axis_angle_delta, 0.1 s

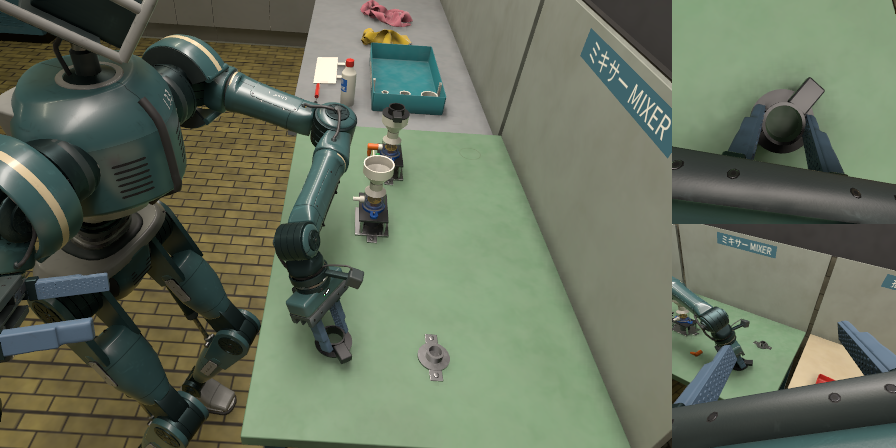R 305 -334 357, 79 61 -7, 58 -70 42, 110. L 489 -47 33, 40 -9 -91, -23 -97 0, 41. Base. Camera 648 -553 775, -24 71 -66, 93 36 5

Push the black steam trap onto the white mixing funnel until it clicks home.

right position: 0.0 0.0 0.0
left position: -0.2 0.7 3.3; rotation: 0.01 0.27 -0.96 0.3; gripper: 3.5
base: 0.0 0.0 0.0
